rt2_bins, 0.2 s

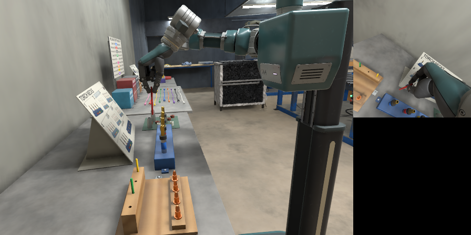R 490 37 1077, 5 2 -100, 100 1 5, 0, tips 15 40 125, 16 56 126, 6 44 70, -10 41 62, -22 40 56. Base. Camera 444 707 1180, -4 -96 -29, -100 5 -5

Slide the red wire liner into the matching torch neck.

0 121 90 127 129 126 129 255 128 128 128 128 128 128 128 128 128 128 128 128 128 128 128 128 128 128
